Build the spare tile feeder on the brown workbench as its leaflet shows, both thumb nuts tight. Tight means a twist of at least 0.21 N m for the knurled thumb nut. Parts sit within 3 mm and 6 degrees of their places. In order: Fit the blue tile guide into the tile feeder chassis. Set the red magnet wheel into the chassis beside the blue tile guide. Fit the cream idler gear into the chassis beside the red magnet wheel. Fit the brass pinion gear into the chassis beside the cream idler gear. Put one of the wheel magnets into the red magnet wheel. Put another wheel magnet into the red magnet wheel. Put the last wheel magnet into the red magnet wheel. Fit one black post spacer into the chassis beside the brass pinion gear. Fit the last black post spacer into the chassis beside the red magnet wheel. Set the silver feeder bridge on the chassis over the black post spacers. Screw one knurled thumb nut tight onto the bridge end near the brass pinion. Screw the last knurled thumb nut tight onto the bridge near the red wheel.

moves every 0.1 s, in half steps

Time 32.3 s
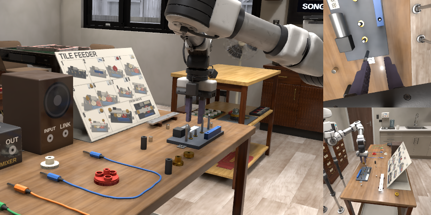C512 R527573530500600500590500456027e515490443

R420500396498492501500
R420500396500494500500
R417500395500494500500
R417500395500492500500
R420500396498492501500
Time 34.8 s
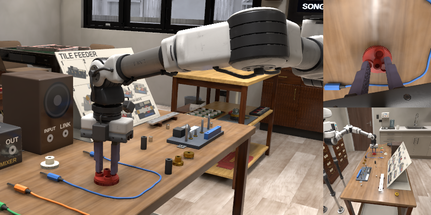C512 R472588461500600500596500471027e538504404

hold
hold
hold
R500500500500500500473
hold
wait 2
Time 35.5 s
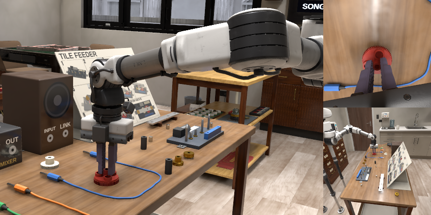C512 R472588461500600500596500471014e538505404

hold
hold
R500486500
R501462502
R511434517
R529414541500504500500
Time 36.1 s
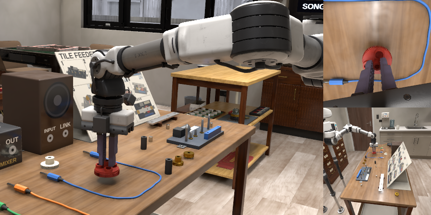C512 R473581462500600500596500471013e539501404

R545416569500506500500
R560436592500508500500
R569464608500510500500
R574484612499510498500
R574496612499510498500
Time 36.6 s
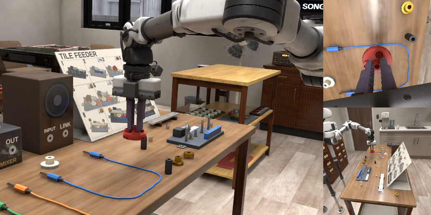C512 R489567486500600499593500464013e536490410

R573500611502510499500
R573502611502510499500
R573500611500510500500e445522565
R571500612500510500500e440530574
R571500612502510499500e445520586
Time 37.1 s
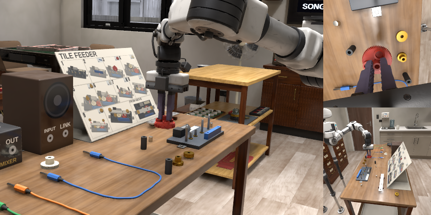C512 R508567515500600499590500456013e522492427

R573500611502508499500
R575500611500508500500
R573500611500510500500
R571500612502510499500
R568502606502510499500
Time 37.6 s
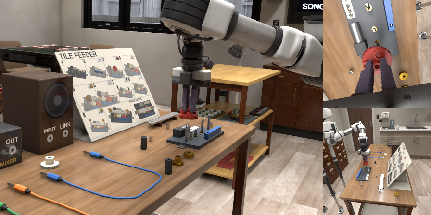C512 R527567544500600499586499449013e512492456

R566506598500510500500
R554514580501508502500
R537526555503506501500
R518526529
R507514512
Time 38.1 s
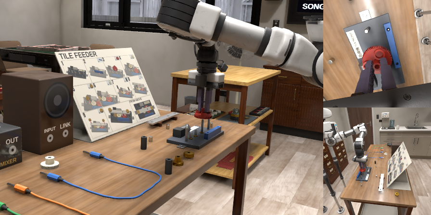C512 R539571561500600500582500443013e510494478

hold
hold
hold
R497502499
R497504499
R500508500
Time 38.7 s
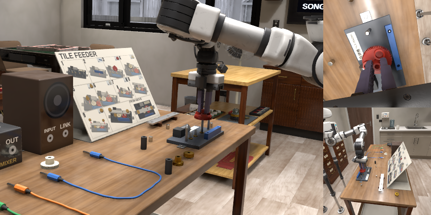C512 R539572562500600500582500443013e510495478

R500512500
R500516500500502500500
R500520500
R500528500
R500534500
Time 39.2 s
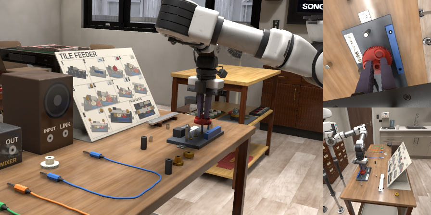C512 R539577562500600500582500443013e509497479

R498536501
R500532500
R500522500
R500512500
R500506500
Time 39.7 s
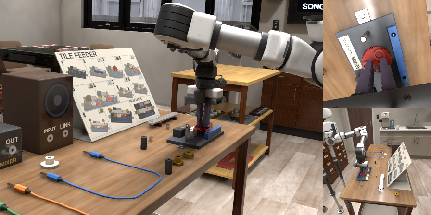C512 R539584562500600500582500443013e509501480

hold
hold
R500502500500500500521
hold
hold
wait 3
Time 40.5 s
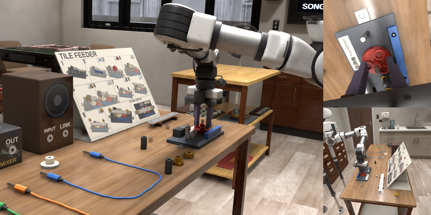C512 R539584562500600500582500443034e509501480

R500488500
R500464500
R492450493
R476454481
R451470461
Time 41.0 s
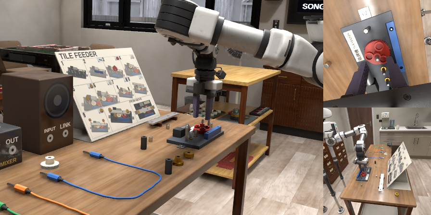C512 R537576560500600500582500443034e509497476

R423486440500498500500
R404496425
R396500420500498500500
R395500418
R397500418498498501500
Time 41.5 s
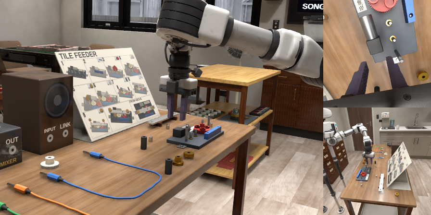C512 R513574542500600501583500444034e511497453

R397500418
R397502418500498500500
R395502418500498500500
R396500420
R396500420498498501500
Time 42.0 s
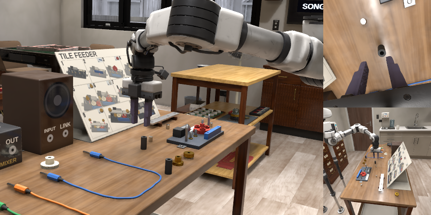C512 R486574521500600500583500445034e515499436

R397500418
R397500418500498500500
R396500420500498500500
R396500420500498500500
R396500420
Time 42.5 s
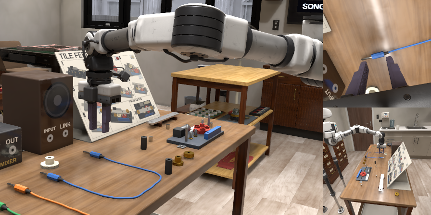C512 R458574499501600500584499446034e517503431

R399508421501498502500
R400524423
R412540432498498501500
R434548452498498501500
R462538473
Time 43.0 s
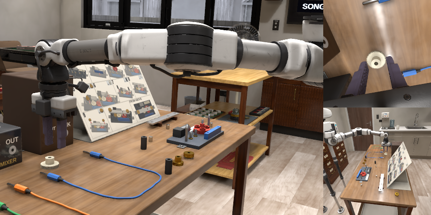C512 R435581481501600500585499448034e513511437

R483518491
hold
R499500503
R500500500
R500506500
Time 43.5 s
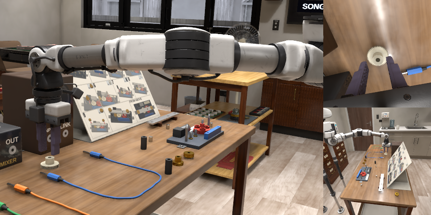C512 R433584479500600500585500448034e513513438

R503516501
R504524503
R501526502
R498522501
R500516500
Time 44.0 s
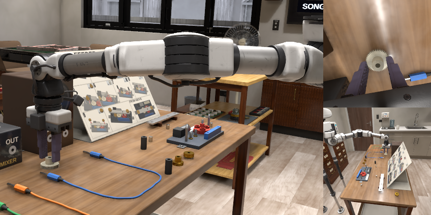C512 R433589480500600500585500448034e513516438

R500510500
hold
hold
hold
R500498500500500500466
hold
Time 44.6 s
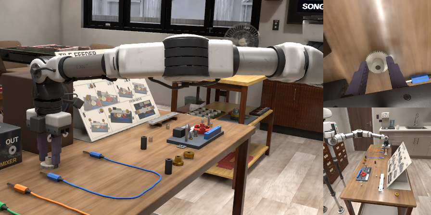C512 R433590480500600500585500448034e512516438

hold
hold
hold
hold
R500486500
R503462501
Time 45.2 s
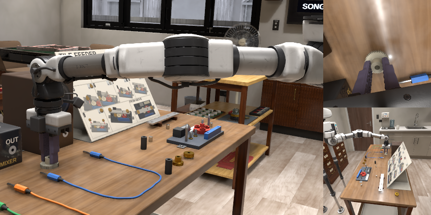C512 R433589480500600500585500448020e513516438

R517434511
R542414530
R569416551
R592440568
R607468578
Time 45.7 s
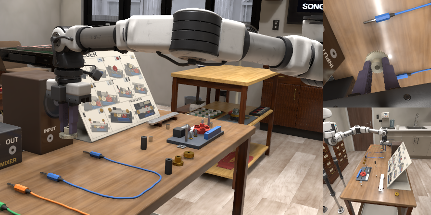C512 R446571489499600500585500448020e516503432

R611488580499498498500
R611498580
R611502580
R611502580502498499500
R609502581
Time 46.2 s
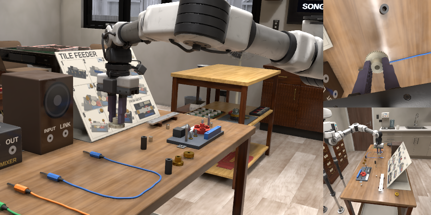C512 R475569510499600499586500449020e518497431

R609502581
R609500581
R611500580
R611500580
R608500580500498500500
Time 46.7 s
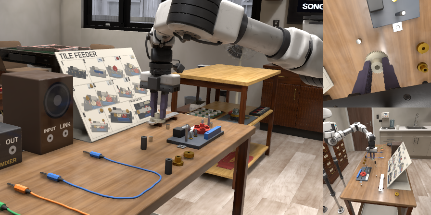C512 R504570530500600500586500449020e515493442

R607500578
R600500573
R585500563
R568510549
R553528537501498497500
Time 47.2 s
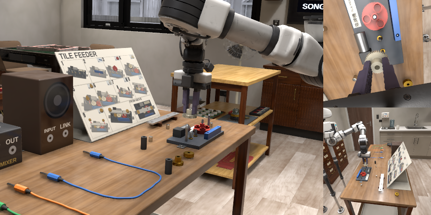C512 R528570548499600500587500450020e511491461

R534542525
R516548512
R505538504
R501520502
hold
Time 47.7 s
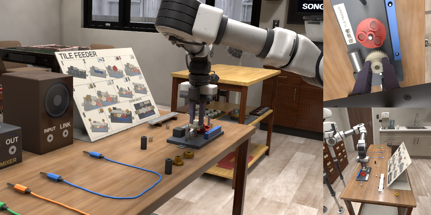C512 R533580551501600500587499451020e509496467

hold
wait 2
R499502498
R499506498
R500510500
R500512500
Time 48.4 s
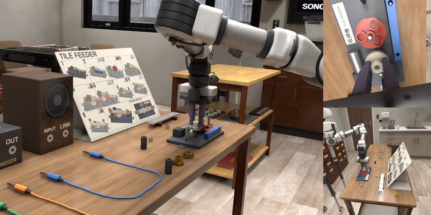C512 R532581551501600500587499451020e509497467

R500512500
R500512500
R500512500
R500512500
R500512500
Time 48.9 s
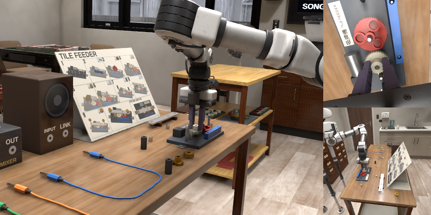C512 R532584551501600500587499451020e509498467

R500510500
R500510500
R500510500
hold
hold
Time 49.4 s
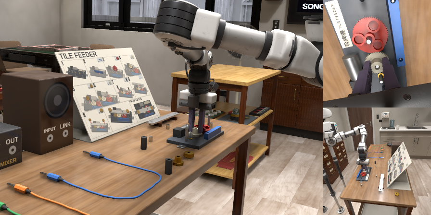C512 R532586551501600500587499451020e508499468

R500502500501500502510
hold
hold
hold
R500496500
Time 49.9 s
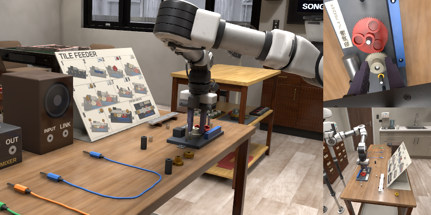C512 R533586551500600500587500451030e508499468

R500474500
R498450497
R493432479
R486430455
R478452419497502499500
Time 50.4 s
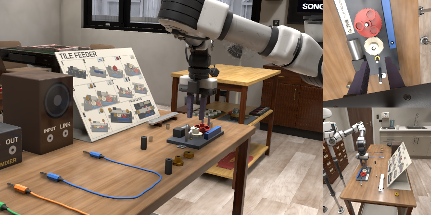C512 R530572545500600501587501451030e511492461

R468482389
R464498373499502498500
R463500372500502500500
R465502371500504500500
R463508372
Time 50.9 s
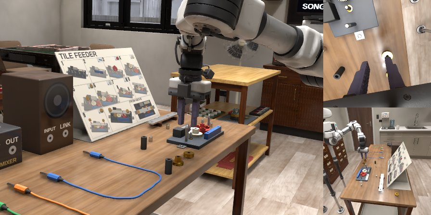C512 R521571512500600501586500448030e523490427

R466530381
R472552399
R483560436497502499500
R490552469
R497530490
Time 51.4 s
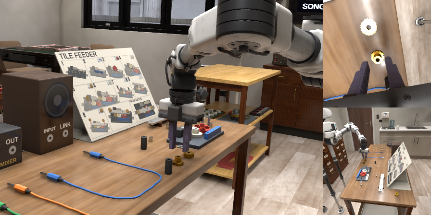C512 R516584494501600500585499448030e534496410

R499510498
hold
R500500500
R500502500
R500512500
R500522500
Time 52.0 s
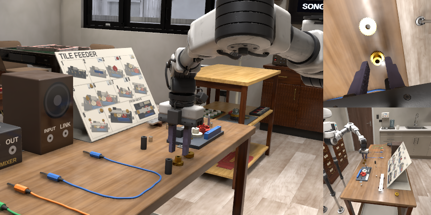C512 R516585494500600499585499448030e534497410

R499526498
R499522498
R500518500
R500512500
hold
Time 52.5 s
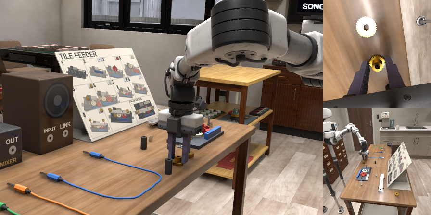C512 R516590493500600499585499448030e532500410

hold
hold
R500500500500500500470
hold
hold
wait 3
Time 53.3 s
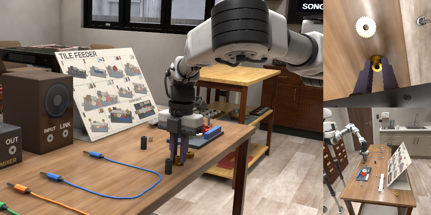C512 R516590493500600499585500448017e532500410

hold
hold
R501486502
R501464502
R504438516
R510418543
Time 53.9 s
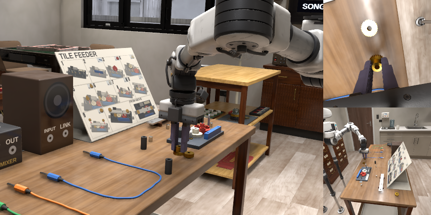C512 R516581496500600500585500448017e533496410

R518422574500498500500
R525442603
R527468620
R529488626
R530498625
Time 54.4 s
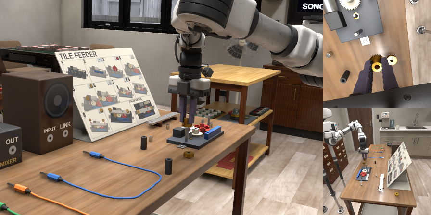C512 R523571524500600499586499449017e520490433

R530500620503498501500
R524500601
R515498569
R509510536
R503530514
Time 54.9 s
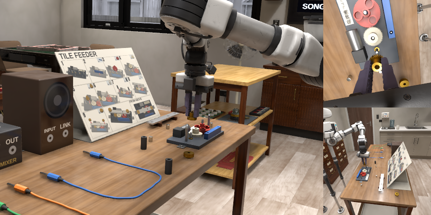C512 R528572543500600500586500449017e512491456

R500544504
R500546500
R500536500
R499518498
hold
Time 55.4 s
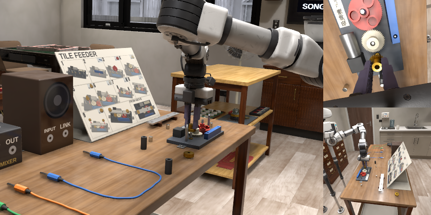C512 R528581543500600500586500449017e510496458

hold
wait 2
R502502499500498500500
R501504497
R499508498
R500512500
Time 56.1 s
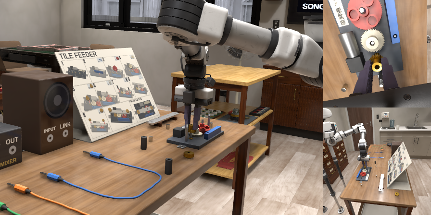C512 R528581543500600500587500450017e510496458

R500512500
R500512500
R500512500
R500512500
R500510500
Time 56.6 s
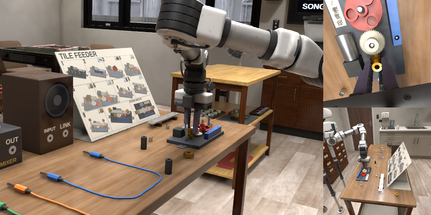C512 R528585543500600500587500450017e510498458

R500510500
R500510500
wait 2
R500500500500500500510
R500500500500500500509
hold
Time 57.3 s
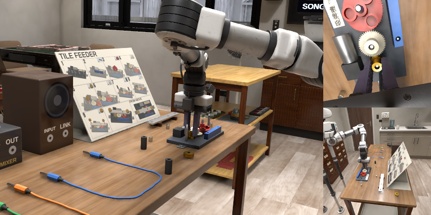C512 R528587543500600500587500450017e509499459

hold
hold
hold
hold
R500480500
R500454500
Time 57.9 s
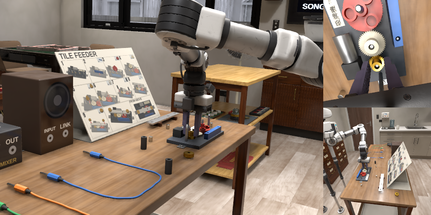C512 R528585543500600500587500450026e510498458

R496434500
R487428498
R457448496499498498500
R421480494499496498500
R392522491500494500500
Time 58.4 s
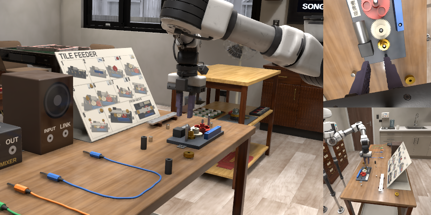C512 R519572542500600500587500451026e512492454

R378554490500492500500
R395564492500494500500
R425558493498496501500
R461536496499498503500
R486514499
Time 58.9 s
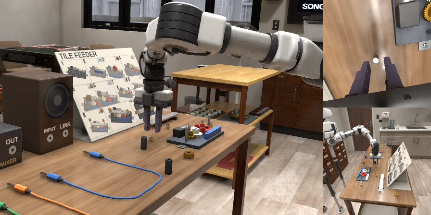C512 R497585540501600499589499455026e510502454

hold
hold
R498510501
R497520502
R498526501
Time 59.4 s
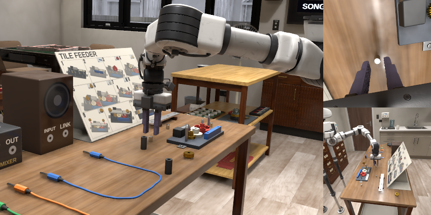C512 R496587540500600500589500455026e509503454

R499522498
R499516498
R500510500
R501506502
hold
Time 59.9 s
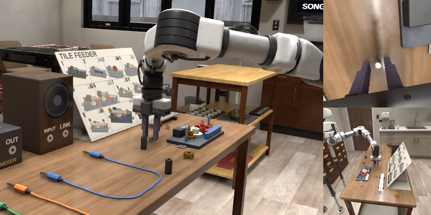C512 R496591540500600500589500455026e509505455

R500500500
hold
R500500500500500500474
hold
hold
hold
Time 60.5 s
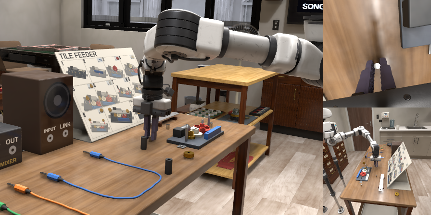C512 R496591540500600500589500455012e509505455

hold
hold
R500496500
R500476500
R505452502500498500500
R528434510500492500500
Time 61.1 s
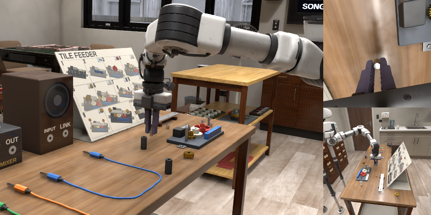C512 R497584541500600500590500456012e509502454

R555430520500486500500
R586452535500480500500
R606480542499476498500
R612496545500472500500
R608500543500470500500
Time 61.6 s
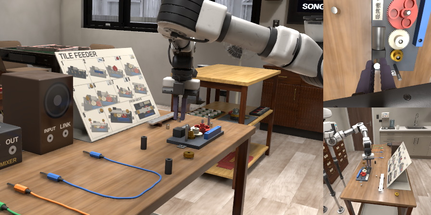C512 R521576550499600500597501476012e510494462

R597500538500470500500
R579502532500472500500
R559506524502474499500
R544510517501478497500
R524520510499486498500
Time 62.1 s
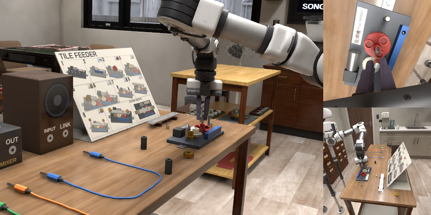C512 R538577557500600500600500499012e511491474

R512528505500494500500
R503522501
hold
hold
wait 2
R499502503
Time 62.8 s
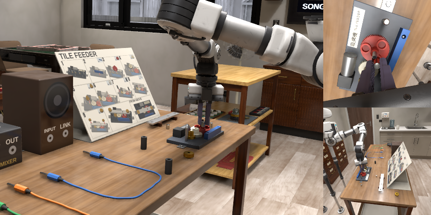C512 R539581557500600500600500500012e510493476

R499504503
R501508502
R500510500
R500512500
R499512498
